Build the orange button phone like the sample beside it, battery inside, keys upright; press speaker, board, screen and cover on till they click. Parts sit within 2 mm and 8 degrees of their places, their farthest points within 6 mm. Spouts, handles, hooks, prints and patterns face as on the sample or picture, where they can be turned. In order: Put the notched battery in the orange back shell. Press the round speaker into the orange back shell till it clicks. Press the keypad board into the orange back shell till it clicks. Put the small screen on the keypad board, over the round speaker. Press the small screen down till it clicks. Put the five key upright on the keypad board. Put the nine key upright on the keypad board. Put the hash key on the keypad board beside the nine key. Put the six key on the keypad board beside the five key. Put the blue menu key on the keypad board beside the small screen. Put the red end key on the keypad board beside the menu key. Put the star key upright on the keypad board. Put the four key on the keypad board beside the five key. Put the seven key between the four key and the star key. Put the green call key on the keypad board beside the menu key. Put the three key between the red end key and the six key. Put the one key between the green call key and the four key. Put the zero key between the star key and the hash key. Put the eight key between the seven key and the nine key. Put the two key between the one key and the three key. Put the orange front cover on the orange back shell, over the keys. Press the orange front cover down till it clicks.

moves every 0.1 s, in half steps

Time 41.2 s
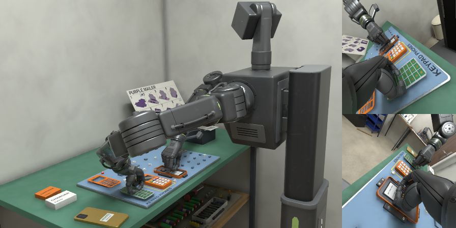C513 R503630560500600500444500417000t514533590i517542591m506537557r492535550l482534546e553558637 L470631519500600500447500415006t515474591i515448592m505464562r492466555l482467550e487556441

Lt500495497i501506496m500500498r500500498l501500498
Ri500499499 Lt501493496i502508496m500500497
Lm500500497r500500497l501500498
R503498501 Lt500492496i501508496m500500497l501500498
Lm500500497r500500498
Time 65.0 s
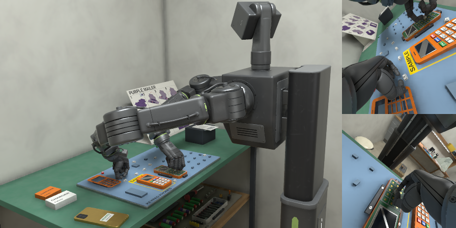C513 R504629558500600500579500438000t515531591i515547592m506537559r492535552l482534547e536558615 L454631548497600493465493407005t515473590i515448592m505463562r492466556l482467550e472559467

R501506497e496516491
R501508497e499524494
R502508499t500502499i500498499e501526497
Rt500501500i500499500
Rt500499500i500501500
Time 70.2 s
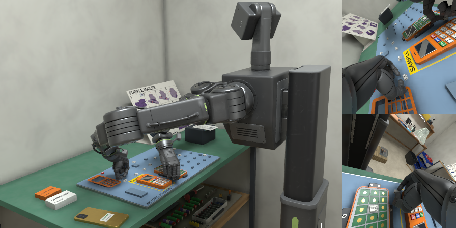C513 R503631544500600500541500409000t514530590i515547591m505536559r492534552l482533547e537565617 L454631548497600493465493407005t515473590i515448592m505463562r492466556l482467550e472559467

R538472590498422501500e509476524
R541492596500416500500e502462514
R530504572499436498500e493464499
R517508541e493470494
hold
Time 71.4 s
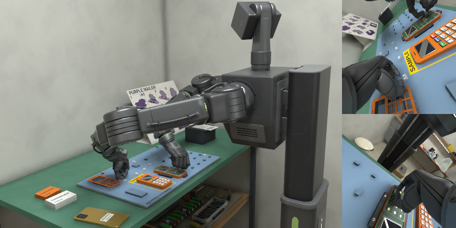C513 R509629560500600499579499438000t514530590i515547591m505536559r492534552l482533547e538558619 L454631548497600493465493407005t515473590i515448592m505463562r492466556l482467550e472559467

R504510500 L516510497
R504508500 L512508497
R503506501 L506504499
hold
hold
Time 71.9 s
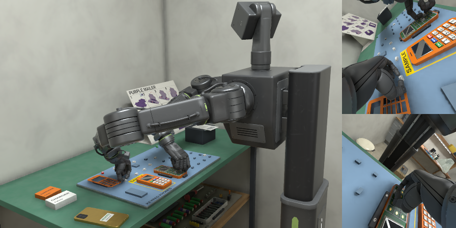C513 R509631560501600500580499439000t514530590i515547591m505536559r492534552l482533547e538559618 L456633547497600493465493407005t515473590i515448592m505463562r492466556l482467550e472559466

Lt500497500i500503500
Rt500501500i500499500 Lt500495500i500505500
Rt500499500i500501500 Li500505500
Rt500498500i500502500 Lt500501500i500502500
Rt500497500i500503500 Lt501499498i501503498m500500499r500500499l500500499
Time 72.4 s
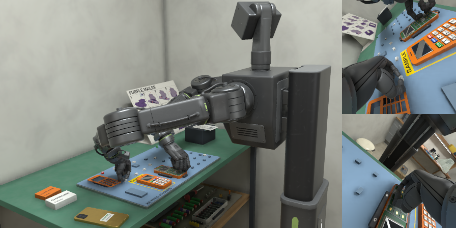C513 R509631560501600500580499439000t514530590i515548591m505536559r492534552l482533547e538559618 L456633547497600493465493407002t514471591i515450593m505464562r492466556l482467550e472559466

Ri499503500m500500502r500500501l500500501 Lm500500498r500500498l500500498
Rr500500502 Lt500497499m500500498r500500497
Lm500500498l500500498
Ri500501500m500500502r500500502l500500501 Lm500500498
Rl501500501 Lr500499499
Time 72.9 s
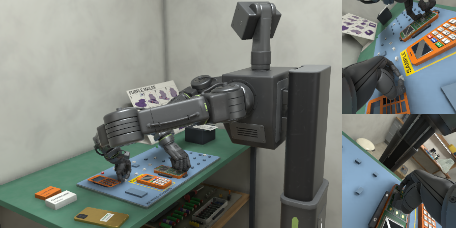C513 R509631560501600500580499439004t514527590i515551592m505536561r492534554l482533549e538559618 L456633547497600493465493407002t515472591i516451592m505464559r492466553l482467548e472559466

hold
Rl501500501
Rl500500501
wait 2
R503490501 L503490501
R503482501501502502500t500501500i500498500 L503482501
R501478506500514509500t500502499i500498499r500500499l500500499 L503482501
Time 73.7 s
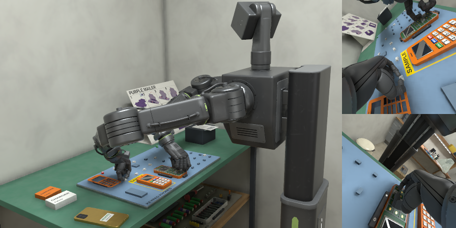C513 R509630560501600500579500439004t514527590i515552592m505536562r492534555l482533550e538559619 L456632547497600493465493407002t515472591i516451592m505464559r492466552l482467548e472559466

R498478514500528518500t500501500i500499500r499500500l501500500
R493480528501550530500t500501499i500498499l500500499e541464565
R488480536503568540500m500501498r500500499l500500499e553446575
R484480541508582545500t500500501i500500501m500501501r500500501l500500501e557426570
R480480542511590548500i500501501m500500501r500500501l500500501e545406545
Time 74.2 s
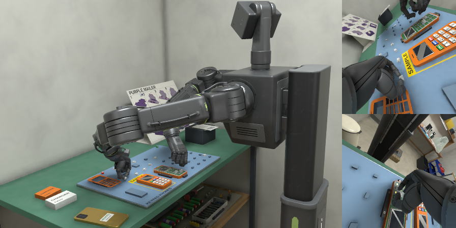C513 R506626565481598507552516416002t514529590i515550591m505537561r492534555l482533549e546550630 L456631548497600493465493407002t515472591i516451592m505464559r492466552l482467548e472558466

R479482541517592545500r500500501
R479484541519594540500e514398493
R478486539519594531500e505444491
R477488540518594525500
R471490542517596518500
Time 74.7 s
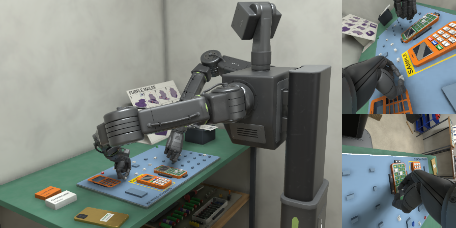C513 R501623575472588538486536408003t514528591i515551592m505536562r492534556l482533550e549534631 L456631547497600493465493407002t515472591i516451592m505464559r492466552l482467548e472559466

R468492544516598515500
R464494546511598508500e488544497 Lt501497498i500502500r500500499l500500499
R464496546504598505500e488548499 L507496501500502500500
R466500549497598504500e495542504 L532480507500504500500
R467502553490598502500e497534504 L564464514500506500500e501480493
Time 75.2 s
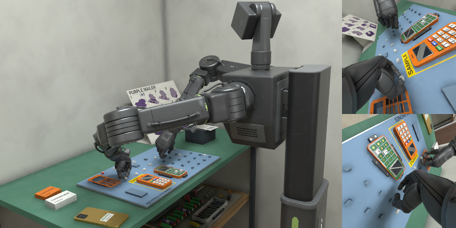C513 R495622585500584554430539439003t514528591i515551592m505536562r492534556l482533550e547541631 L457630548497600493464493407002t515471590i515450593m505464559r492466551l482467547e472558466

R470504554483598506500e504530509 L609462524500510500500e501478493
R471504556477598508500 L641468531500514500500e497482504
R472508557472596515500 L663482536500516500500e491488519
R473508559468596522500 L672492536499516498500e487496537
R474512558468596531500e528530531 L674502537501516497500e482502555
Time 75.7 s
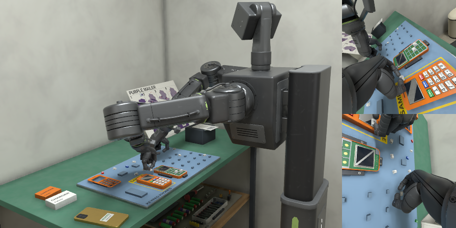C513 R490624595524592530404527493003t514528591i515551592m505536562r492534556l482533550e550547634 L483625553496600493456492410002t515471590i515450593m505464559r492466551l482467547e472555467

R476512558469594537500e530532530 L672510536501516497500
R480520551475590541500 L647514530502516499500
R485526547479582541500 L615516523502512499500
R488528536487566537500 L573514514
R490524527491548528500 L538512506
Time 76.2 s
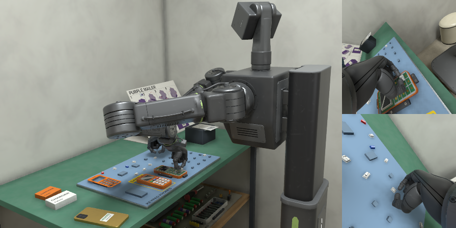C513 R485628605508600502412506547003t514528591i515551592m505536562r492534556l482533550e555555639 L510628559496600494448493415002t515471590i515450593m505464559r492466551l482467547e469558479

R495518513496530520500
R499514507
hold
Li500503498
R502500499500500500500
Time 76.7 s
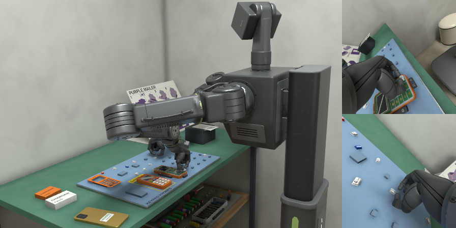C513 R484631606500600500419500559003t514528591i515551592m505536562r492534556l482533550e556559640 L511629559496600494448493415002t515471590i515450593m505464559r492466551l482467547e469559480

hold
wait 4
L502500499
hold
hold
R497504495 L500504500498492496500
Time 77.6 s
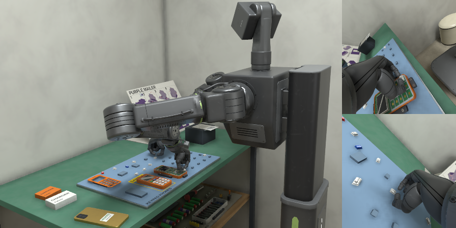C513 R484631606500600500419500558003t514528591i515551592m505536562r492534556l482533550e556559639 L511629559496600494448493415002t515472590i515450592m505464558r492466551l482467547e469559480

R496508491500498500500e489498492 L498508501496486495500t500498500
R496510491e489504490 L498510501496486495500
R497508495e492504493 L500510500
Re496506495
hold
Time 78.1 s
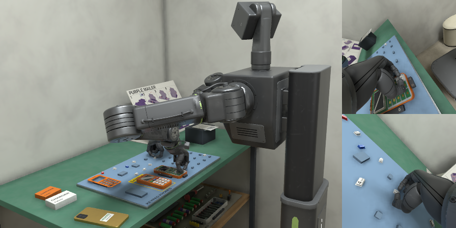C513 R483633605501600500418500558003t514528591i515551592m505536562r492534556l482533550e555559638 L511631559499600492454493412002t515472591i515451592m505464558r492466551l482467547e469560480

hold
Rt500503500i500497500 Lt500498499
Rt500505500i500495500 Lt500499500i500501500
Ri500495500 Lt500501500i500499500
Rt500504500i501494500 Lt500502500i500498500
Rt501501498i501497498r500500499 Lt500503500i500497500
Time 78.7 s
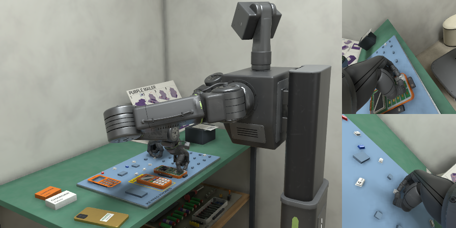C513 R482633605500600500418500558000t514531592i515548593m505536562r492534556l482533550e555560638 L511631559499600492454492412004t515473591i515450592m505464558r492466551l482467547e469561480

Rm500500498r500500498l501500498
Lt500501500m500500502r500500502l500500501
Rm500500498r500500498
Ri500499499m500500498r500501498l500500498 Lt500499500
Lm500500501r500500501l500500501
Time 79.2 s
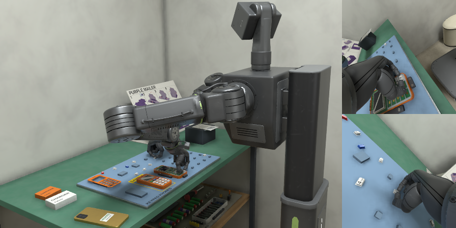C513 R483633605500600500418500558000t515530590i516547592m505536559r492534553l482533548e555560638 L511631559499600492454493412006t515474591i515448592m505464560r492466553l482467548e469561480

Lm500500502r500500502l501500502
hold
Ll500500501
R502494499 L503494501l500500501
R502486499 L503486501
R501478502493490490500 L504482500506506499500t499502500i499497500
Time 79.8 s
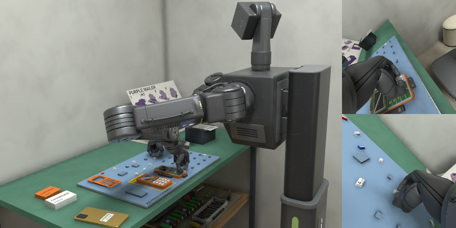C513 R482633605500600500418500558000t515530590i516547592m505536559r492534552l482533547e555559638 L511630559499600492454493412005t515474591i515448592m505464562r492466555l482467550e469560480

R499472503483472468500 L505486497513518499500
R498468501480446463500 L505492497516522497500t500502500
R497462499486420476500e513464514 L504500498513518499500
R501464497496412502500 L503504501506510499500
R505474502504422531500 L504502500
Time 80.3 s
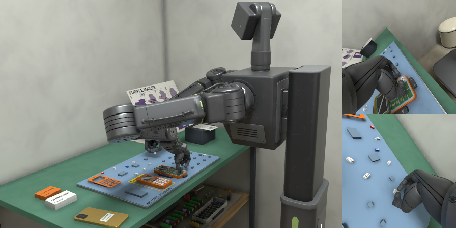C513 R482627605518598496404518523000t515530590i516547592m505536559r492534552l482533547e557553641 L511629559500600500444500417009t515476591i514445592m505464562r492466555l482467550e469560477

R509484500503444540500
R509492500501468530500
hold
hold
hold
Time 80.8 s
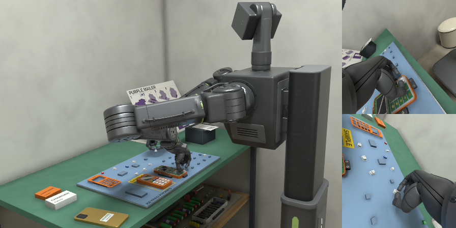C513 R483625606500600500400500499000t515530590i516547592m505536559r492534552l482533547e565554646 L512629559500600500444500417009t515476591i514445592m505464562r492466555l482467550e469560478

L502500499
hold
R504498498
L502502499
L502506499
L502506499
L502506499
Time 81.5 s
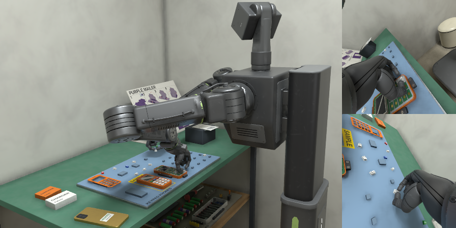C513 R483625605500600500400500499000t515530590i516547592m505536559r492534552l482533547e565554646 L512630559500600500444500417009t515476591i514445592m505464562r492466555l482467550e469560478

L503504501
L505502502
L506500504
L506498504
L504498505
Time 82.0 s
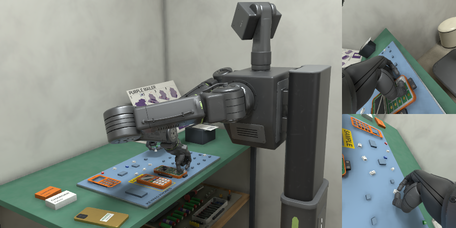C513 R483625605500600500400500499000t515530590i516547592m505536559r492534552l482533547e565554646 L512630560500600500444500417009t515476591i514445592m505464562r492466555l482467550e469561478

hold
L503496501
L502492499
L501488497
hold
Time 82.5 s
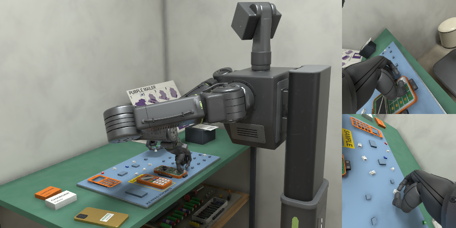C513 R483625605500600500400500499000t515530590i516547592m505536559r492534552l482533547e565554646 L512629560500600500444500417009t515476591i514445592m505464562r492466555l482467550e469560479

hold
hold
hold
R506498490500486500500 L503494501
R510496484500474500500 L498490501t500497500i501503500
R510496484500474500500 L479486508t500498499i500502499
